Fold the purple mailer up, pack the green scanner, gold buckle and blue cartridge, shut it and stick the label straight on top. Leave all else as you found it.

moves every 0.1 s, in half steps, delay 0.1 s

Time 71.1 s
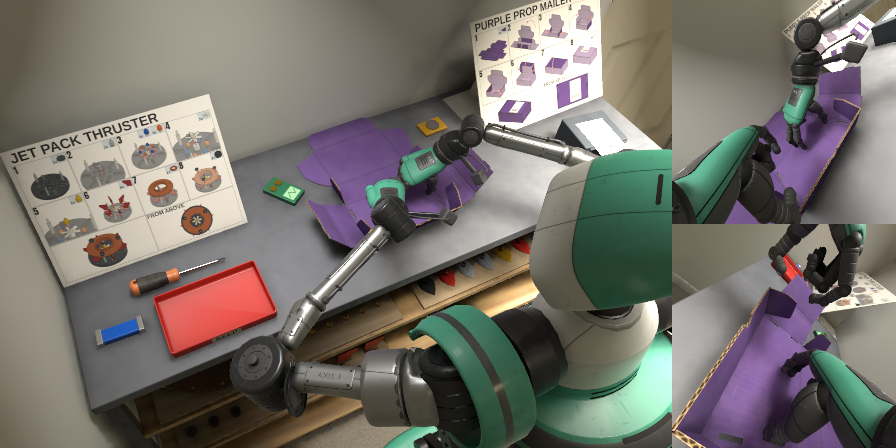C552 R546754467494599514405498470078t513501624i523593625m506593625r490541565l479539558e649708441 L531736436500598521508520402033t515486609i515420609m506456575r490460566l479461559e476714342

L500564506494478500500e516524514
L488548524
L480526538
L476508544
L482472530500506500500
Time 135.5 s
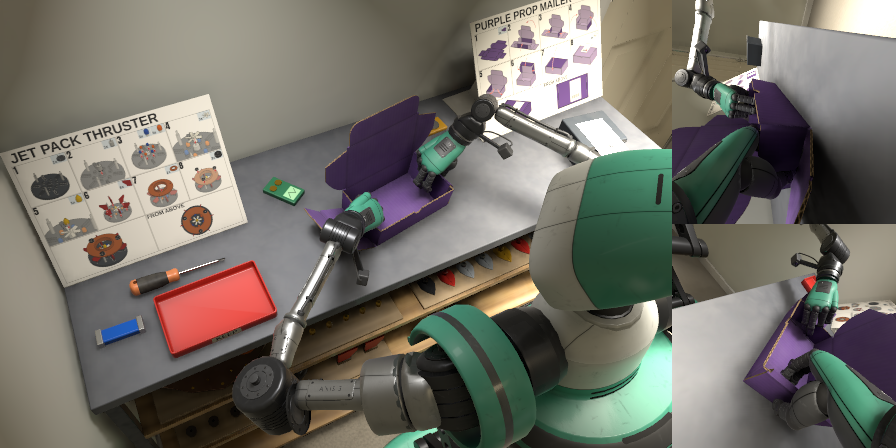C552 R558751474497599516418507443013t515534624i523562624m506562623r489543555l478540554e648710440 L512754449469573561412503452000t514459623i523447624m506448625r490457556l478458551e476716332

Rt500494501i500506501m501506501r500500501
Ri500504500
hold
hold
Rr500499501
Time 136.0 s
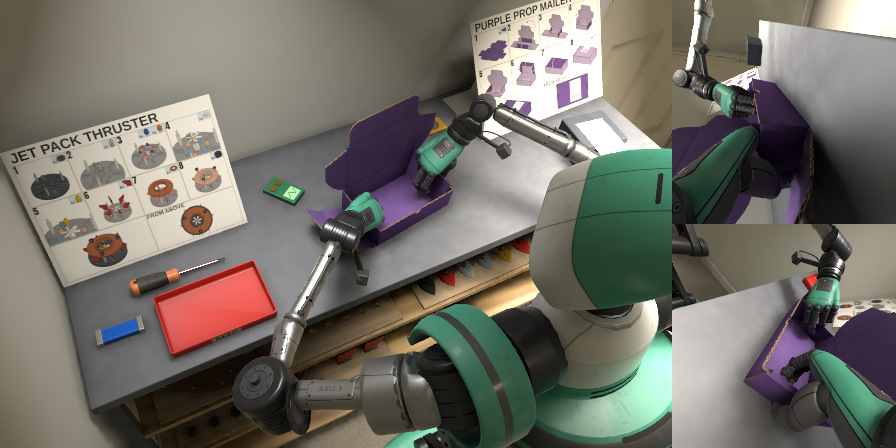C552 R558751474497599516418506444025t515528625i523569625m507568624r489544555l478541553e648710440 L512754449469573561412503452000t514459623i523447624m506448625r490457556l478458551e476716332

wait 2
Rr500499502
Rt500503500i500499501m500502501r501497512l501498507
Rt500505500i500497501
Rt500505500i500501500r500498510l501499505
Rt500505500
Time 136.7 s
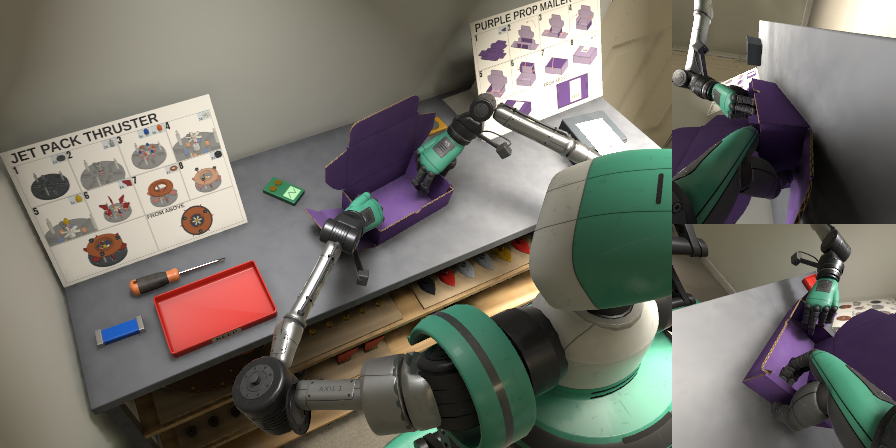C552 R558750474496599516418506444023t515531625i523569626m507569625r490540560l479539559e648710440 L512754449469573561412503452000t514459623i523447624m506448625r490457556l478458551e476716332

Rt501507498i500493499m499496499r500500505
Rt502522491i499484496m499489496r500501503l500501498
Rt505535483i497477493m499482493r500501501l501500497
Rt505538479m500485493r500501499l501500497
Rt506539478m500491496r500500498l501501497
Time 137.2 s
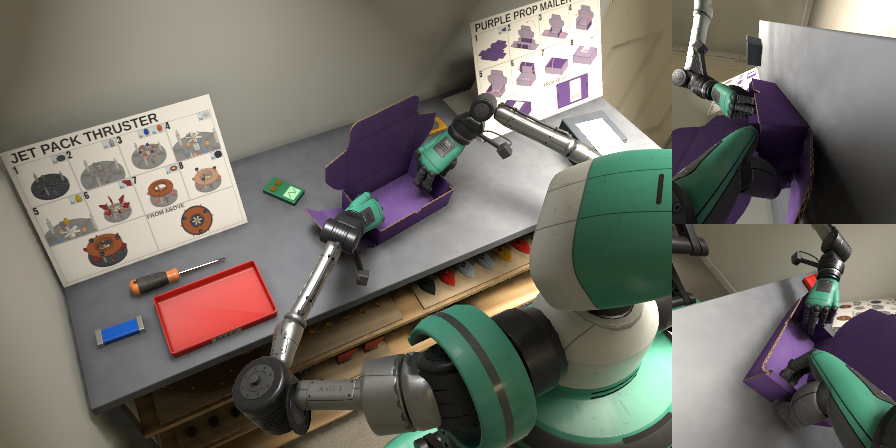C552 R558751474497599517418507444008t515535624i522557623m506557621r490543559l479539557e648710440 L512754449469573561412503452000t514459623i523447624m506448625r490457556l478458551e476716332

Rt506539479m500494498r500500499l501501498
Rt505538479r500499499l500500498
Rm499493497l500500498
Rl500500498
Rt504533483i500491497m499494498r500499499l500501498
R502516502490500508500t503527488i500495499m500497499l500501498
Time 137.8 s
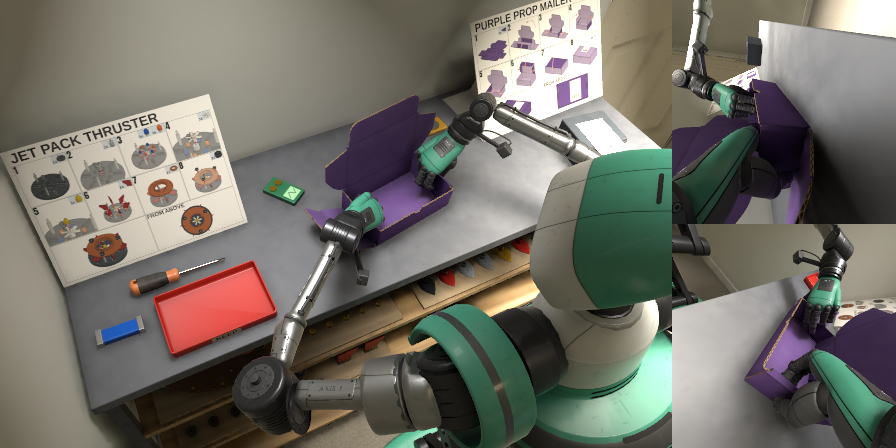C552 R559751474498599517418508443005t515537623i522557623m506557621r490545557l479540553e648709441 L512754449469573561412503452000t514459623i523447624m506448625r490457556l478458551e476716332

R504522502486498516500t503523490i500497499m500499500
R504528504486500514500t502520492i500499499m500501500r500499499l500501499
R504532504488500510500t502518493i500496498l500501499
R504534504t502518494i500497499m500501500
Rt502517494
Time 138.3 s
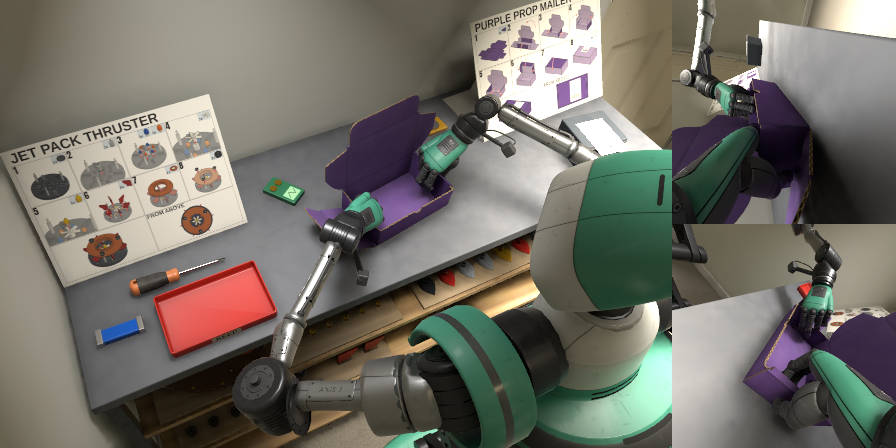C552 R558751474488599511419496441009t515534624i523558623m506559622r490545557l478542551e649712440 L512754449469573561412503452000t513459623i523447624m506448625r490457556l478458551e476716332

Rt501517495i499498500m500501501
Rt501516495
R506534504t501514496i500499500m500502501
Rt501512497i500500499m500503501
R506536504t501510497i500501500
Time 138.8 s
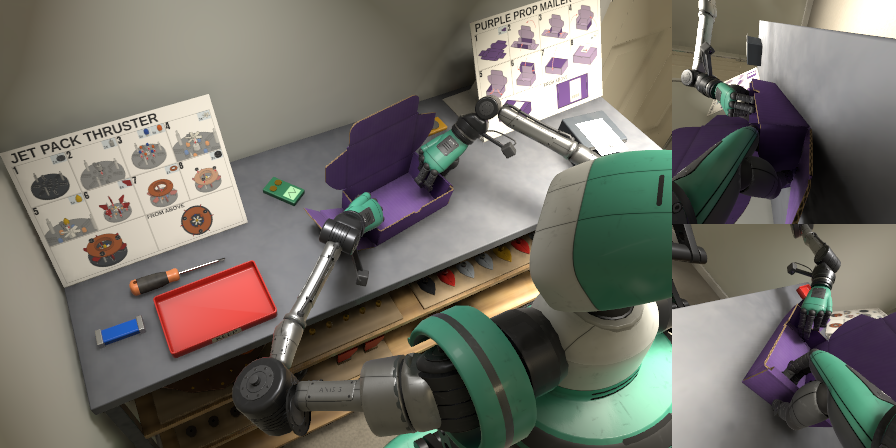C552 R558751474487599511419496441012t515532624i523559624m506560623r490544556l478542551e649712440 L512754449469573561412503452000t513459623i523447624m506448625r490457556l478458551e476716332

Rt501509498m500503501
Rt500509498i500500501r500499501
Rt500508498l501500501
Rm500501500r500498503l501499502
Rt500508498i500499499
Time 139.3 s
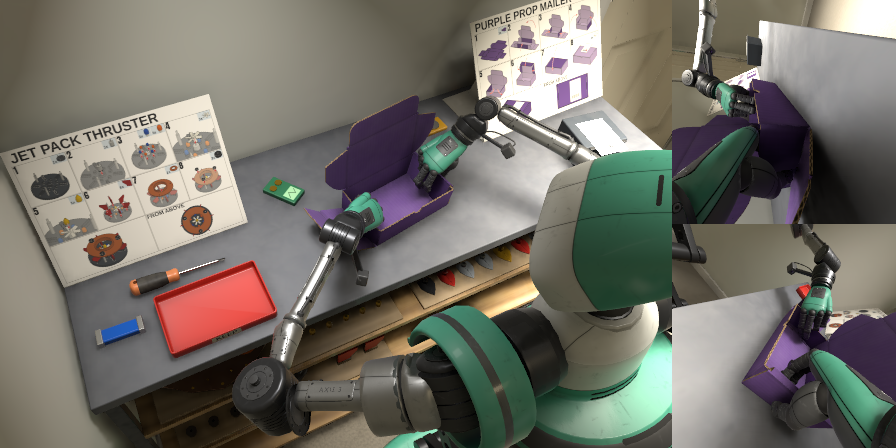C552 R558751474487599511419496441017t515530625i523562625m506564624r490543555l478541551e649712439 L512754449469573561412503452000t514459623i523447624m506448625r490457556l478458551e476716332

R508532504494502498500t501511497i500498499m500499500r500498504l501499502
R506522504500504488500t502524492i499492497m500493498l501500502
R504512502506506480500t502523492i499491497m500493497r500500502l500500501
R502510500504504484500t501506498i500498499m500500499r500500501
Rt500496500i500504501m500506501l500500499
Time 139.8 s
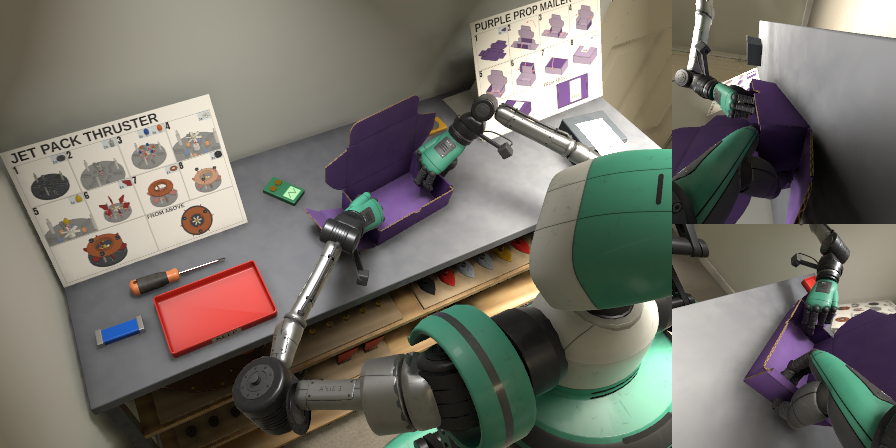C552 R558751474497599516418507443009t515534624i523558624m506559622r490544555l478541553e648710440 L512754449469573561412503452000t514459623i523447624m506448625r490457556l478458551e476716332

Rt500494501i500506501m500507502
Rm500503502r500500501
Rm500499500
Rm500498500
hold
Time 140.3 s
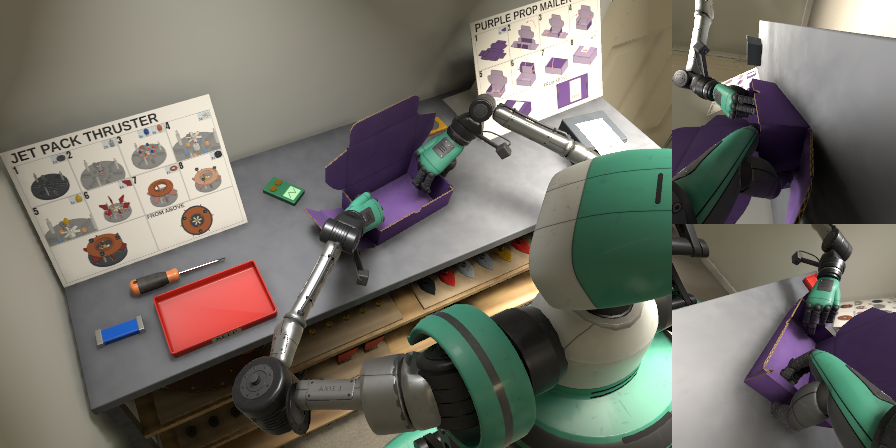C552 R558751474497599515418506443021t515528625i523565625m506564624r490544555l478541552e648710440 L512754449469573561412503452000t514459623i523447624m506448625r490457556l478458551e476716332

Ri500499500
Rt500505500i501502501m501502501r500497512l501498507
Rt500507500r500497511
Rt500507499 Li496519490m498520487
R502514504t501508498i499495499m500496499
Rt503523491i498486496m499488495r500500503l501501499
Rt505536482i497480493m499481492r500500501l501501497
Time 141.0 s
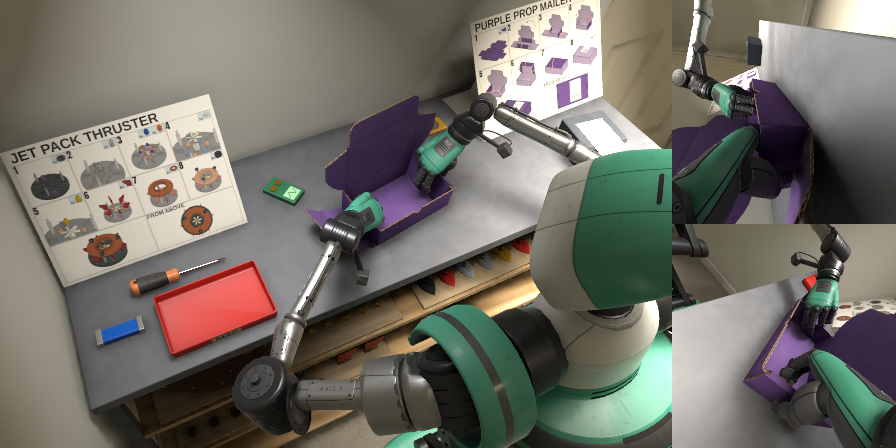C552 R558750474496599516418506444017t515533625i523565625m507564625r490541560l478539559e648710440 L512754449469573561412503452000t514459624i524448624m507448625r490457556l478458551e476716332

Rt505539478i498483493r500501499
Rt506541477i499489496m499491496r500500499l501501498
R502514502496502500500i499493497m499494498r500500499l501501498
Rt505540478l500500498
Ri498492497m500493497r500499499l500500498
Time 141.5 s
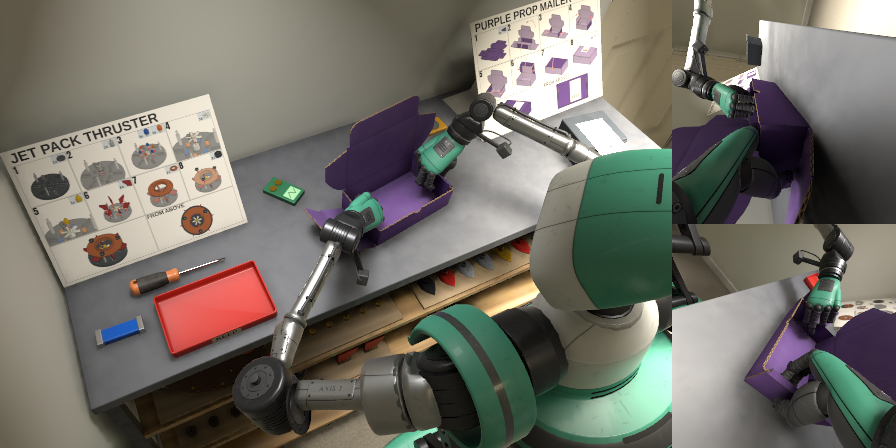C552 R559751474498599517418508443003t515537624i522555622m506555621r489544558l479540555e648710440 L512754449469573561412503452000t514459624i524448624m507448625r490457556l478458551e476716332

Rt504535481i499492497m500494497l500500498
R500516502490500508500t503529486i500496498m500497499r500499499l500501498
R502522504486498516500t502525489i500498499m499499500r500499499l500501498
R504528504486498514500t502522491i500500501m500501501l500501498
R504532504488500508500t502520493i500499500m500499500
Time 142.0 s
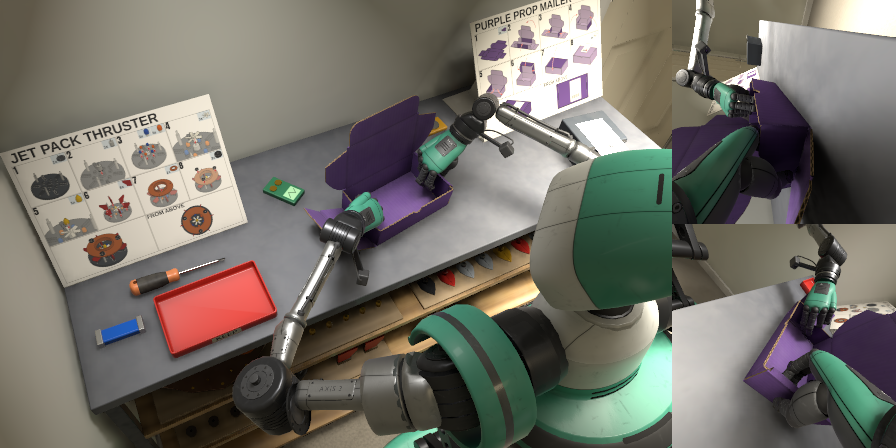C552 R558751474490599512419499442005t515535624i522555622m506555622r489545557l478541552e649711440 L512754449469573561412503452000t514459624i524448624m507448625r490457556l478458551e476716332

R504534504492502504500t502519494m500499500
Rt501519494i500499500m500499500
Rt501518494
R506534504492502500500t501518494m500501500
Ri500499499
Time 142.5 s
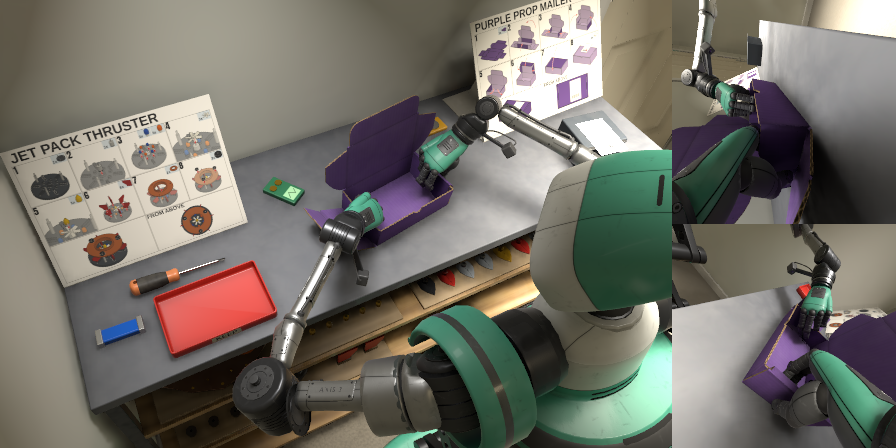C552 R558751474488599511419496441008t516533625i523556624m506556623r489545557l478541551e649712439 L512754449469573561412503452000t514459624i524448624m507448625r490457556l478458551e476716332

Rt501517494
hold
Rt501517495i500499500
hold
Rt501515495
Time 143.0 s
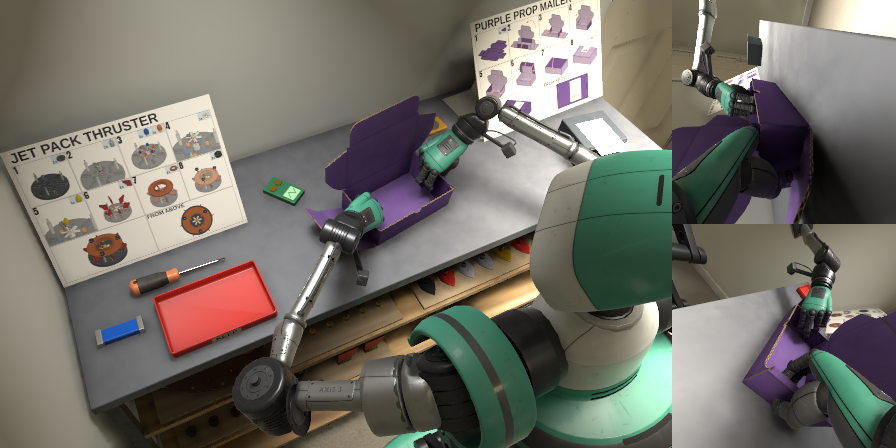C552 R558751474488599511419496441010t515533625i523558624m506558623r489544556l478541551e649712439 L512754449469573561412503452000t514459624i524448624m507448625r490457556l478458551e476716332

R506534504t501513496i500501500m500501501
R506536504t500511497m500502501 Lt507463479i495519490m497519488
Rt500510497i500502500
Rt500510498m500501501l501500501
Rt500509498r500498501
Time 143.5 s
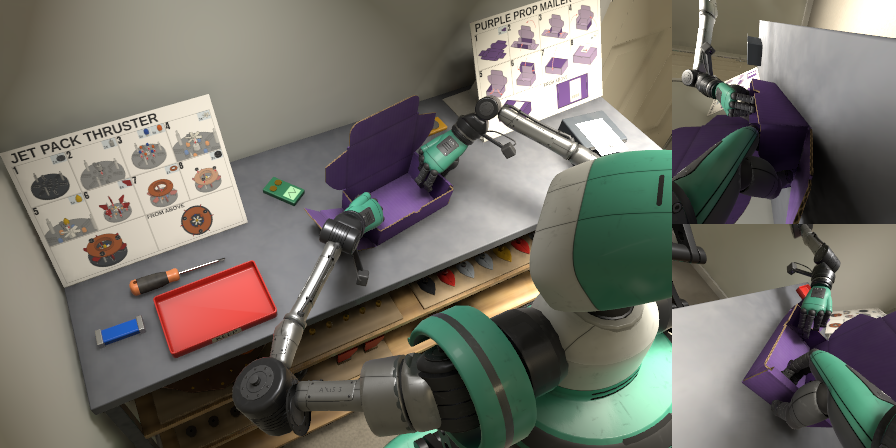C552 R558751474487599511419496441014t515531625i523560624m506560624r489544556l478541551e649712439 L512754449469573561412503452000t514459624i523447624m507448625r490457556l478458551e476716332

Rm500501500r500498502l501500502
Rt500509498r501498503
Ri500500501l501499502
Rr500498504
hold
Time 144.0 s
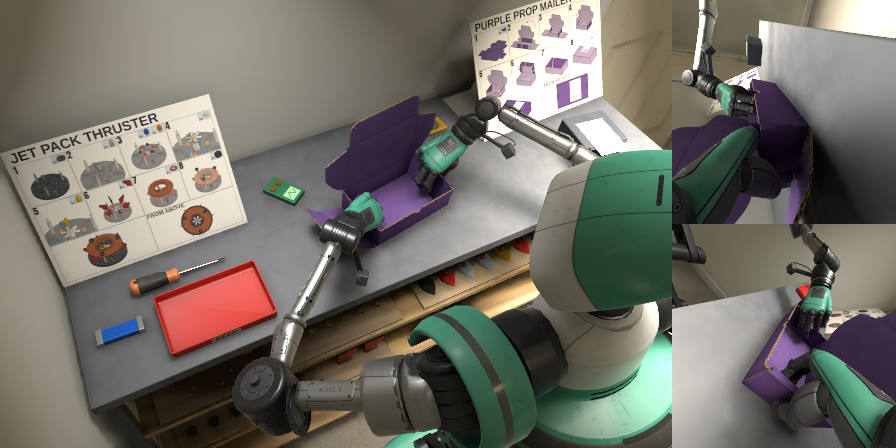C552 R558751474487599511419496442016t515531625i524562625m506562624r490543555l478541553e649712439 L512754449469573561412503452000t514459624i522447624m507448625r490457556l478458551e476716332

Rl500500501
R508532504494502496500t501512497i500497499m500498500r500498505l500500502
R506522502502504488500t502525492i499491497m500492497e498492504
R502514502508506480500t502524492r500500503l501500500e494482508
R500510500504504484500t501506498i500499500m500499499r500500501l500500499
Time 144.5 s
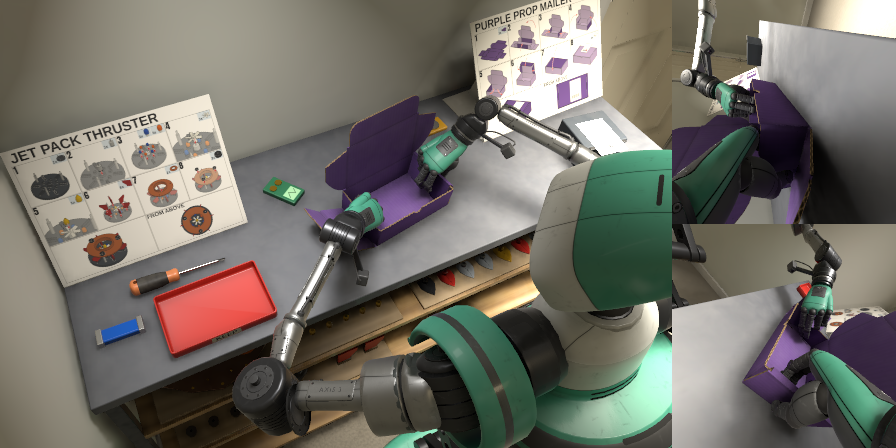C552 R558751474493599515418502443009t515534625i523558624m506558623r489543557l478540555e649710440 L512754449469573561412503452000t514459624i522447624m507448625r490457556l478458551e476716332

R500510500t500496500i500505501m500505501r500501500
Rt500494500i500506501m500505501r500500501
Rt500495501i500505501m500505501r500500501
hold
Rr500499501
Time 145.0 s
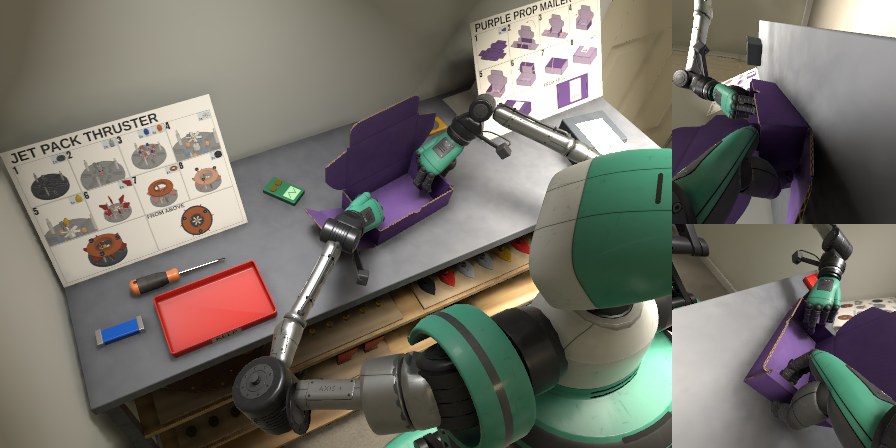C552 R558751474497599516418507444020t515529625i523564626m506564624r489544556l477540553e648709441 L512754449469573561412503452000t514459624i522447624m507448625r490457556l478458551e476716332

hold
hold
Rt500510499i500499500m500497501r501497511l501499506
hold
Rt500508499m500499500l501499505
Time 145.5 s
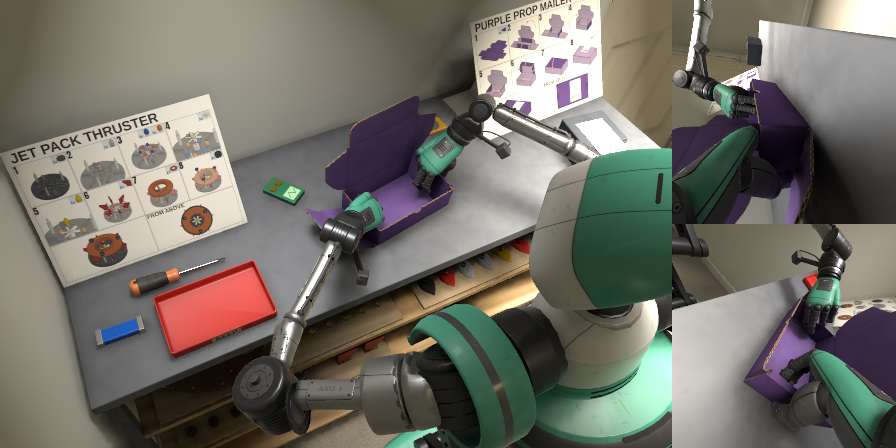C552 R558751474497599516418506444017t515532625i524565626m506564625r490541558l478539557e648709441 L512754449469573561412503452000t514459624i522447624m507448625r490457556l478458551e476716332

Rt502516494i499492498m499494497r500500505l501500500
Rt504530486i498485494m499487493r500500502l501501498
Rt506541477i497480492m499482491r499501499
Ri498486494m500488494r499501498l501501497
Rt506541477i499489496
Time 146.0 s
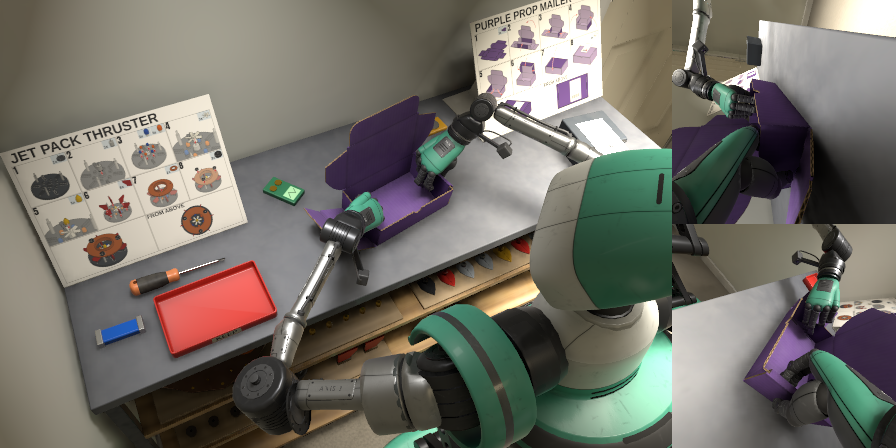C552 R559751474497599517418507443003t515536624i522554623m506554621r490543559l479540557e648709441 L512754449469573561412503452000t514459624i522447624m507448625r490457556l478458551e476716332

Rm499492496r500500499l500500498
Rt505540477r500500499l500500498
Rm499491496l500500498
R500514500494500504500t504532484i498493497m500494498r500499499l500501498
R502518502488498512500t503527487i499495498m500497499r500499499l500501498
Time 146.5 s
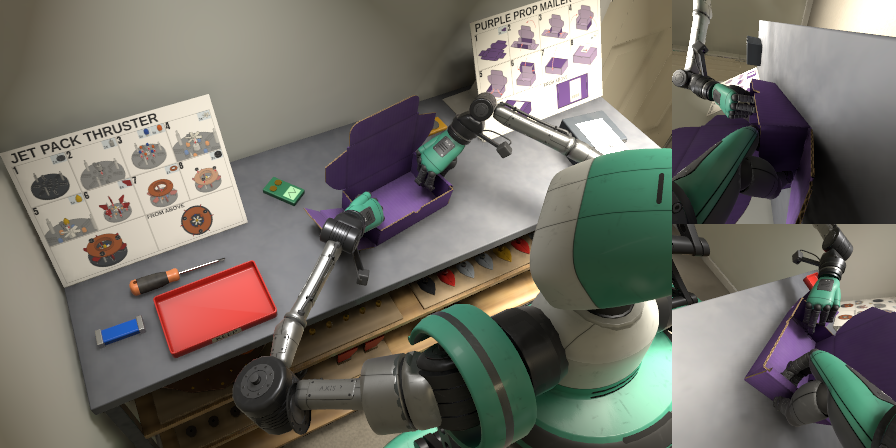C552 R559751475497599516418507443003t515537624i523555623m506555622r489544557l478540554e648709441 L512754449469573561412503452000t514459624i522447624m507448625r490457556l478458551e476716332

R504524502486498516500t502524490i499497499m500498500l500501498
R504530502488500512500t502522492i499496499l500501498
R504532502492500506500t502520492i499498499m500499499
R504534502t502519493m500500499
Rt501519494i500499500
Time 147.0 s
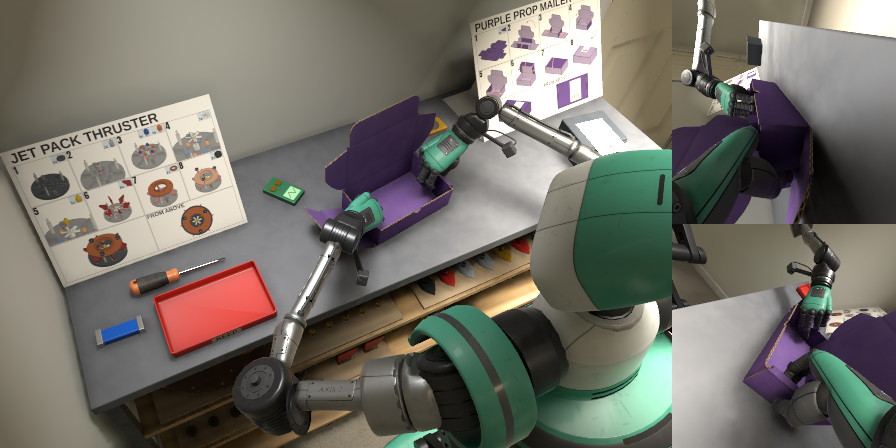C552 R558751474488599511419496441005t516535624i522555623m506555622r489545557l478542551e650711440 L512754449469573561412503452000t514459624i522447624m507448625r490457556l478458551e476716332

R504532502492502500500t501518494i500499500m500501501
Rt501518494i500499500
Rt501517494
hold
R504534504t501514496i500501500m500501500
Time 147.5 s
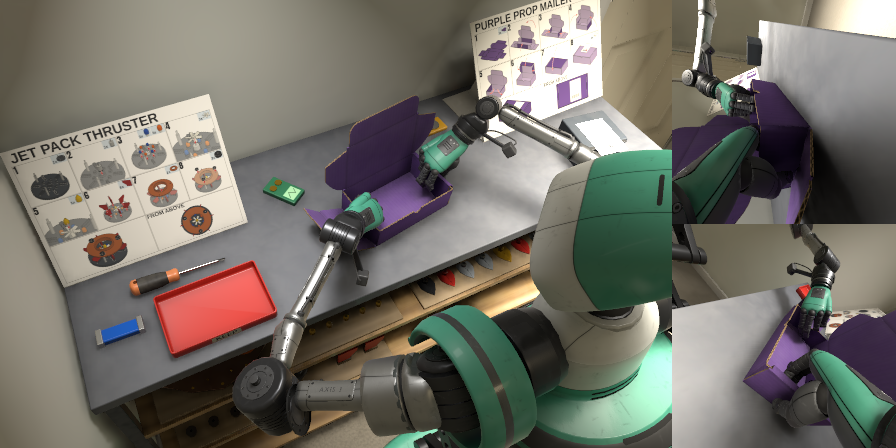C552 R558751474487599511419496441007t515534624i523556624m506557623r489544556l478542551e650711440 L512754449469573561412503452000t514459624i522447624m507448625r490457556l478458551e476716332

R504536504t501511497m500502501
Rt501510497i500502500m500503501
Rt501509498i501502501
R506536504t500509498i501502501m500502501r500499501l501499501
Rt500508498i500502501r500498502 Li497518491
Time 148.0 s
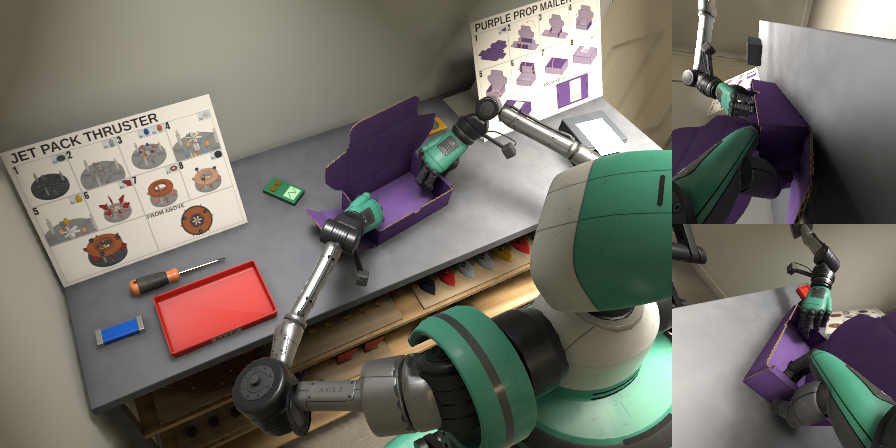C552 R558751474487599511419495441011t515533625i523558624m506560624r489544556l478542551e650712440 L512754449469573561412503452000t514459624i522447624m507448625r490457556l478458551e476716332

Ri500501500l501499502
Rm500501500r500498503
Rt500508498l501500502
Rr501498504l501500502
hold
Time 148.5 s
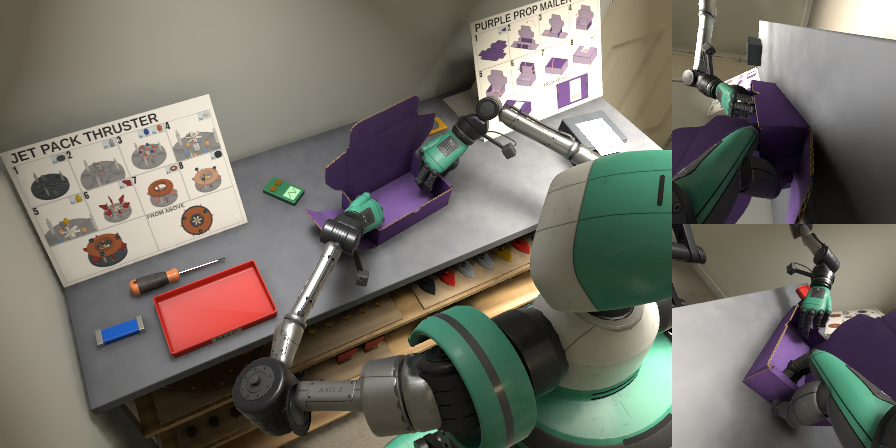C552 R558751474486598511419495441012t515533625i523559625m506561624r489543556l478541553e650712439 L512754449469573561412503452000t514459624i522447624m507448625r490457556l478458551e476716332

Ri500501500
Rr500498504
hold
hold
Rr500498505
Rt500507498
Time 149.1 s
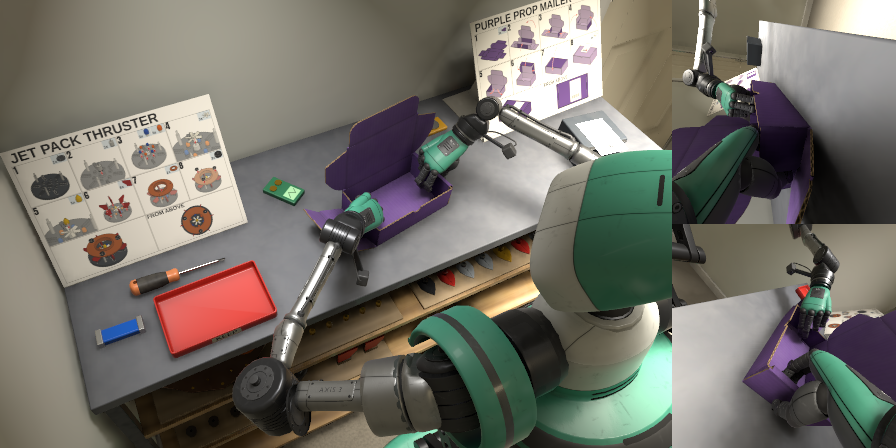C552 R558751474486598511419495441013t515533625i523560625m506561624r490543556l478541554e650712439 L512754449469573561412503452000t514459624i522447624m507448625r490457556l478458551e476716332

Rl501500501 Lm497520487
hold
hold
hold
hold
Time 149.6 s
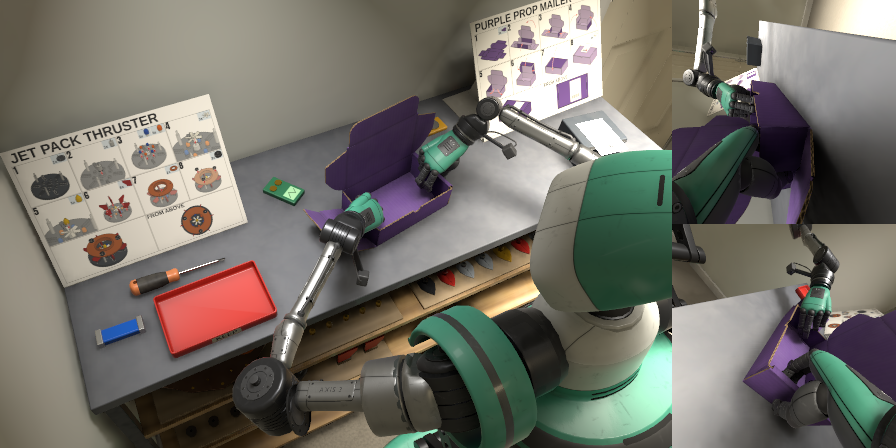C552 R558751474486598511419495442013t515533625i523560625m506561624r490543556l479541555e650712439 L512754449469573561412503452000t514459624i522447624m506448625r490457556l478458551e476716332

hold
hold
hold
hold
hold
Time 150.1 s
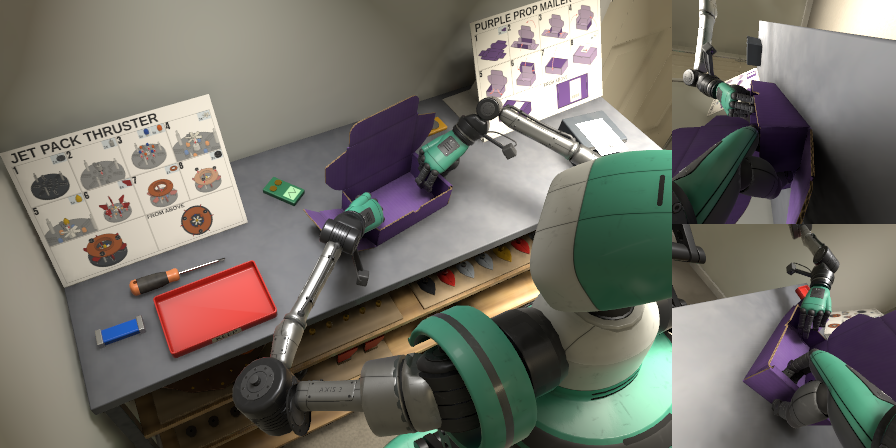C552 R558751474486598511419495442013t515533625i523560625m506561624r490543557l479541555e650712439 L512754449469573561412503452000t514459624i522447624m506448625r490457556l478458551e476716332

hold
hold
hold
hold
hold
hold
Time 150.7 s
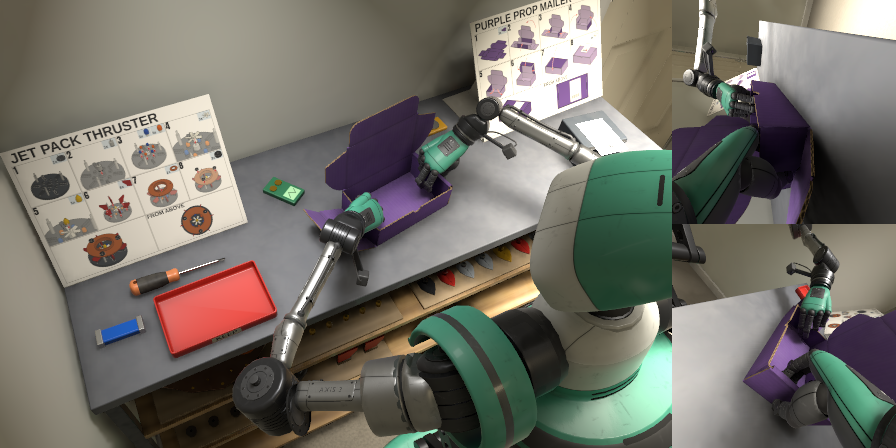C552 R558751474486598511419495442012t515533625i523560625m506561624r490543557l479541555e650712439 L512754449469573561412503452000t514459624i522447624m506448625r490457556l478458551e476716332

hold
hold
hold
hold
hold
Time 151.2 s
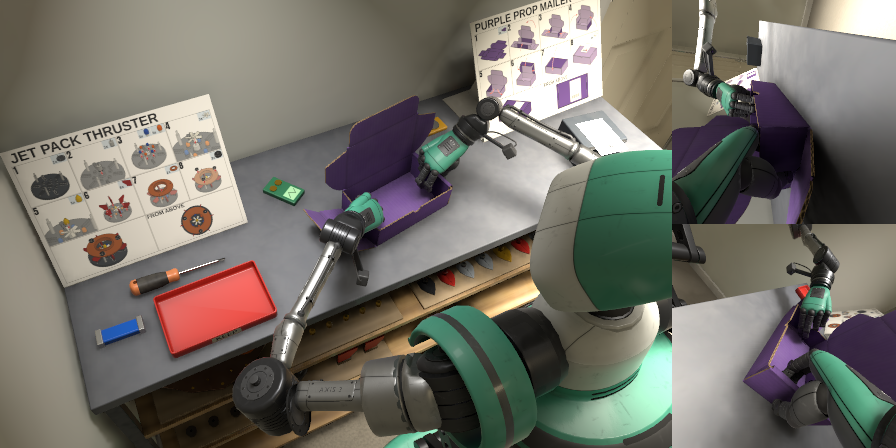C552 R558751474486598511419495442012t515533625i523560625m506561624r490543557l479541555e650712439 L512754449469573561412503452000t514459624i522447624m506448625r490457556l478458551e476716332

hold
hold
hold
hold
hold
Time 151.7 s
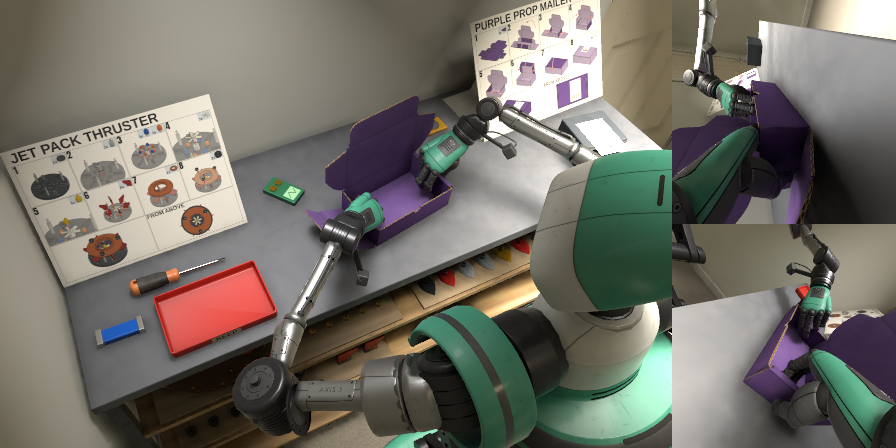C552 R558751474486598511419495442012t515533625i523560625m506561624r490543557l479541555e650712439 L512754449469573561412503452000t514459624i522447624m506448625r490457556l478458551e476716332

R500516506498500490500r500500503 Lt506463479
R496500510502498486500t500503499r500497505l500500502
R494498510502498490500t500499500i500501501m500501501r500499505l501498503
Rt500497500r500498507l501498503
Rr500499506l500499503
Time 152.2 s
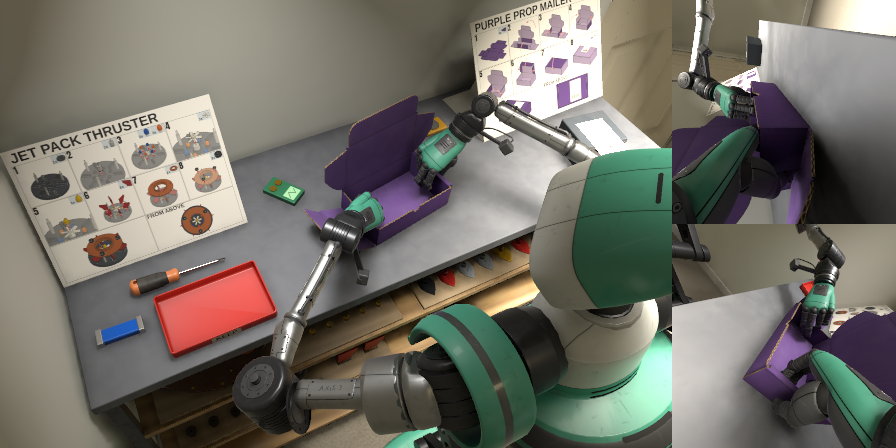C552 R558751476492599513420501440013t515534624i523561625m506562625r490541561l479539557e647710441 L512754449469573561412503452000t514459623i521447624m506448625r490457556l478458551e476716332

Rr500499506
hold
R500506500498500498500r500500504
Rt500503500i500497500m500497500r500501503
Rt500505500i500495500m500495500r500501502
R502508502i500494500m500495500r500501501
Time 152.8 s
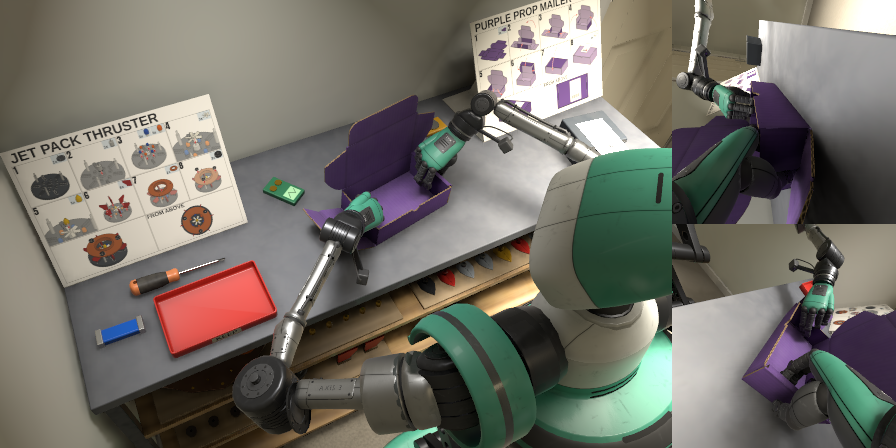C552 R558750476492599512419501441012t515533624i523560626m506560625r490540565l478539559e647710441 L512754449469573561412503452000t514459623i521447624m506448625r490457556l478458551e476716332

Rt500505500i500494500m500495500
Rt501506498i499496498m500497498
Rt502521491i498489495m499490494r500501499l501501498
Rt505535482i496482491m499484490r500500497
Rt505538479i496480490m499482490r500500497l501500497
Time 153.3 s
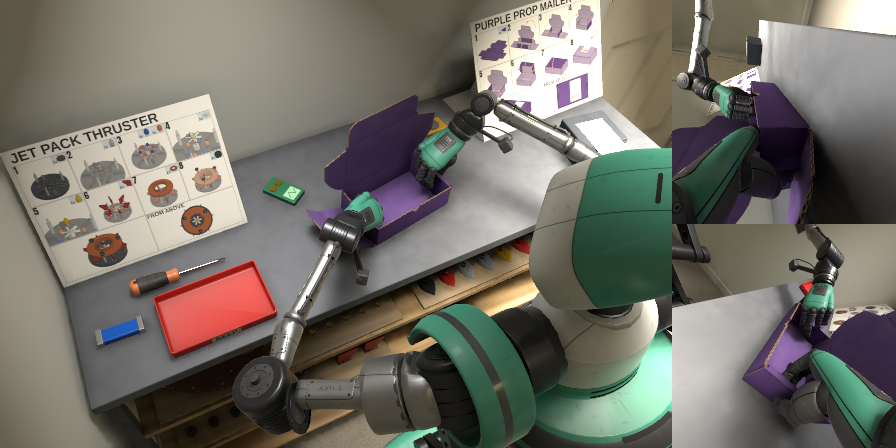C552 R558750476492599512420501441004t515537624i524556625m506556624r490541563l479540558e647710441 L512754449469573561412503452000t514459623i521447624m506448625r490457556l478458551e476716332

R502506500t505535481i496481491m497484491r500500497l500500498
R502514500496500502500t504531485i498484493m497486493r500500497l500500498
R502522502494500506500t504527487i496486494m500488494l500500498
R504528502t503525489i494488495m498490495r500501497l501501498
R504536502496498502500t503523490i497488495l501501498
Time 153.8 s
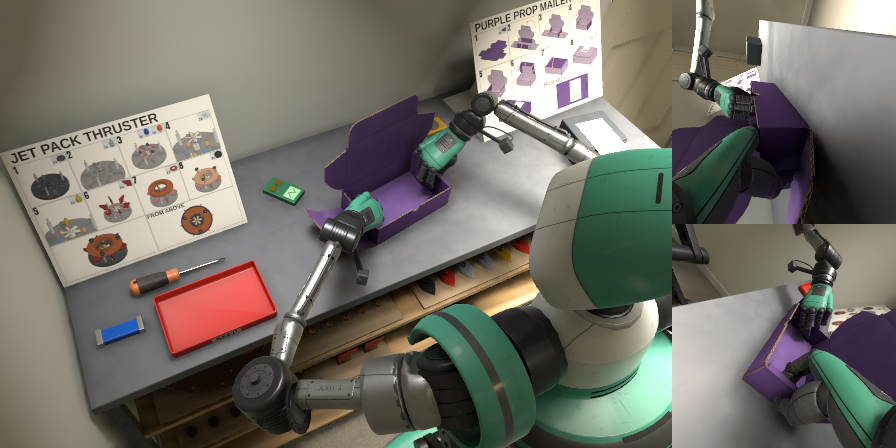C552 R558750476489599510420497441003t515537624i523556625m508556624r490541559l479540555e647711440 L512754449469573561412503452000t514459623i521447624m506448625r490457556l478458551e476716332

R502536502t503522491i498489496m498491496r500501498l500501498
Rt503522492r499501498l500500498
Rt503521492l500501498
Ri499491496
Rt502519493i499492497m500494498l500501499
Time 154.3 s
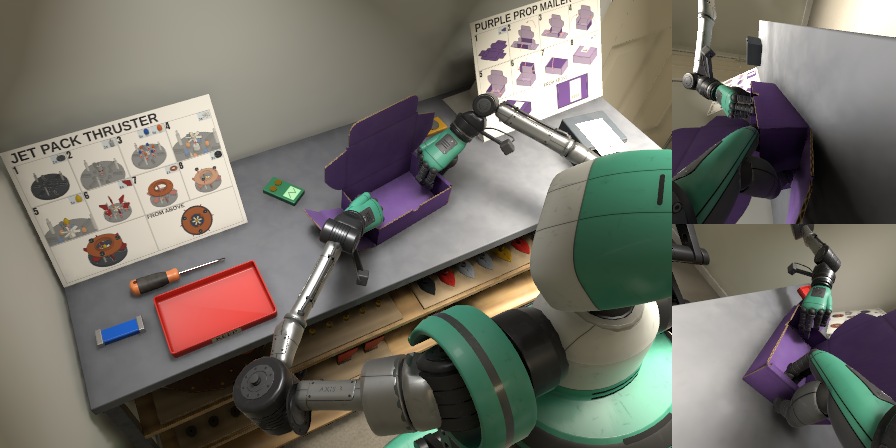C552 R558751476488599510420496440004t515535624i523554625m506554623r489544555l478542551e647711440 L512754449469573561412503452000t513459623i521447624m506448625r490457556l478458551e476716332

R504534504t502515495i500495498m500496499
Rt501512497i499496499m500497500
Rt501511497i500497499m500498499
R506534504t501510497i500498499m500499499
Rt501509498
Rt501508498i499499500m500500501r500499502l501499501
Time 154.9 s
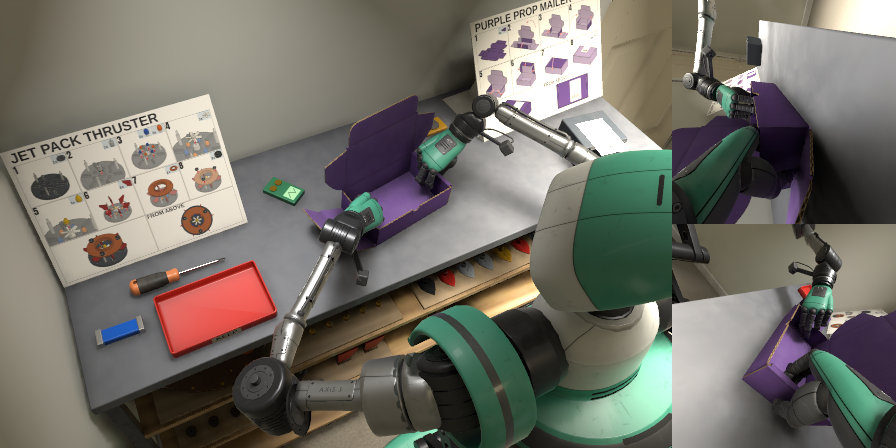C552 R557751476488599511420497440006t515533625i524554624m506554624r489543555l478542551e647711440 L512754449469573561412503452000t513459623i521447624m506448625r490457556l478458551e476716332

R506530504t500506498
R504520504494500500500t500502500i500499500m500499500r500500501l500500501
R502508506492500500500t500501500i501500500m500500499l500501500 Lt505464479
R502506506t500499500i501501500m500501499
R500506506496500500500i500502499m500502499
Rt500498500i500502500m500503500
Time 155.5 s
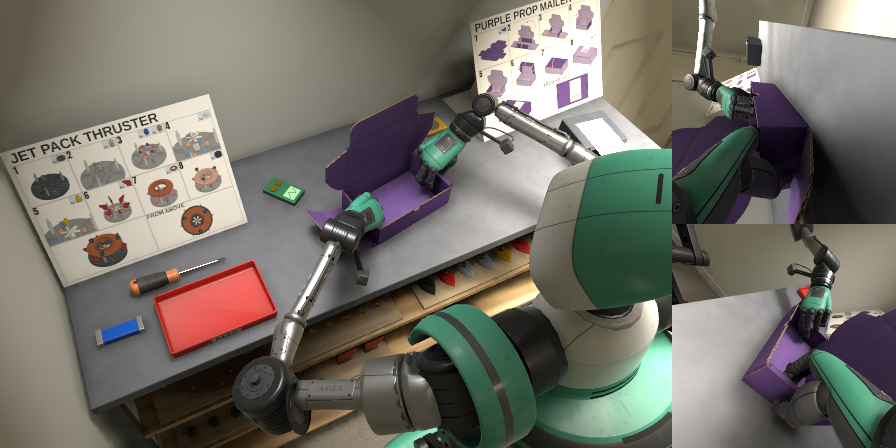C552 R557751476487599509421495439009t515532625i524555625m506555624r489544555l477542551e646711440 L512754449469573561412503452000t513459623i521447624m506448625r490457556l478458551e476716332

Rt500495499i500507500m500506500r500499501l500499500
Rt500492499i500511500m500510501r501496504l501498503
Rt500495499i500510500m500509501r501496507l501498506
Rt500498500i500506501m500506501r500499509l501499503
R502506502t500499501i500503501m500504501r500499509l501498503
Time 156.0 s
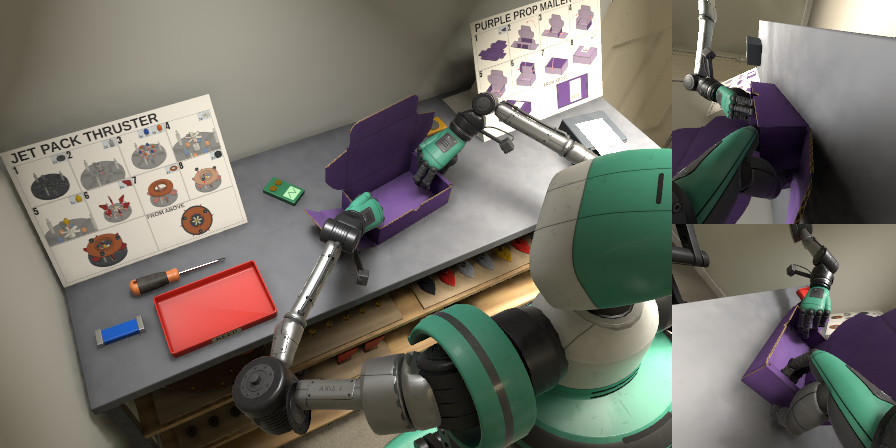C552 R557751476487599508421494439027t515525624i524567625m506566625r490540558l478540555e647711440 L512754449469573561412503452000t513459623i521447624m506448625r490457556l478458551e476716332

R502486502i500503500m500503500r500499508l501499503
R500460502t500498500m500503500r500500508
R490430496502500496500i500502500r499501505
R478420486504502494500r500501500l500500501e486460516
R450448466504502492500r500500498l500500501
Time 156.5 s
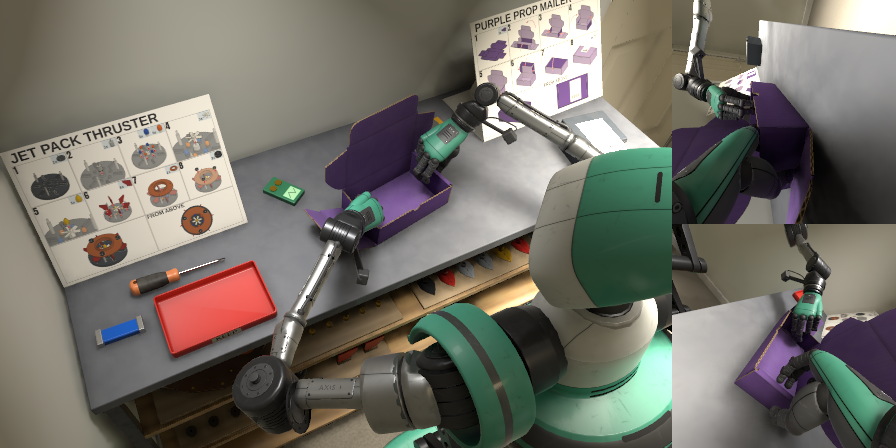C552 R556740476489599509421497439033t515523624i524571625m506571625r490540569l479539559e645706442 L512754449469573561412503452000t513459623i521447624m506448625r490457556l478458551e476716332

R426492453504502494500
R436538460502500496500r500500498
R466570478
R488584492
R498580500
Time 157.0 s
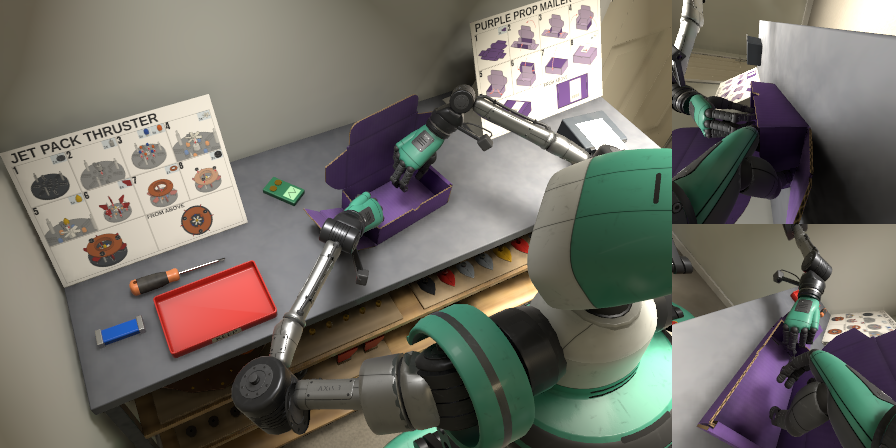C552 R543746467493599511420501440033t515523624i524571625m506571625r490540566l479539559e637709441 L512754449469573561412503452000t513459623i521447624m506448625r490457556l478458551e476716332

R500562500
R500544500
R504534502
Ri500505502
R504534506
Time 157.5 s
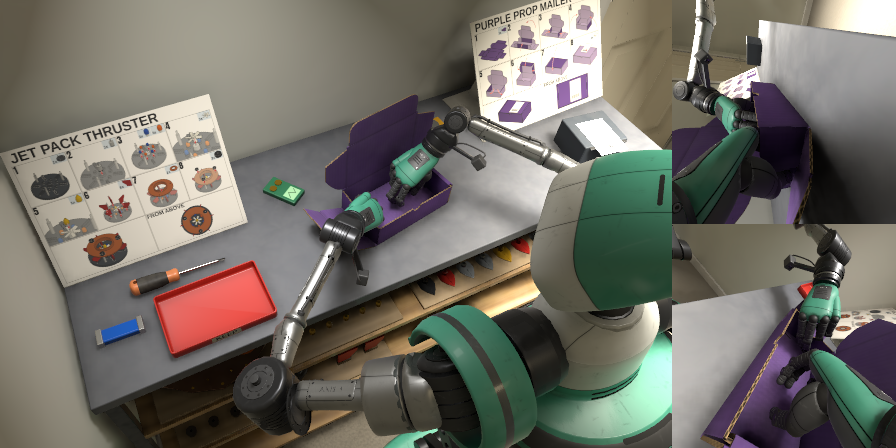C552 R543754466491599511420500440032t514522624i523567624m506571625r490540566l479539559e637712440 L512754449469573561412503452000t513459623i521447624m506448625r490457556l478458551e476716332

Rt501500500i501506502
Rt502501500i501507502 Lt504472486i499514494m498516490
Ri501508502 L498504502t501490496i500505498m499506497
Ri501509503 L498506504t500501500i499500500m499500500
Ri501510503 Li498499500m500499500
Rt502501501i501510503 L496506502t500501500i499498500m500498500
